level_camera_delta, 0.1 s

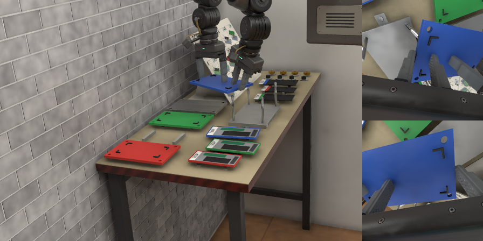R 74 430 1582, 4 100 -5, -61 6 79, 110. L 152 431 1476, -25 91 32, -57 -41 72, 26. Base. Camera 569, -3 35 94, 100 9 0

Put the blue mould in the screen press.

R501501494499500498500 L494499502502500501498 B500500501
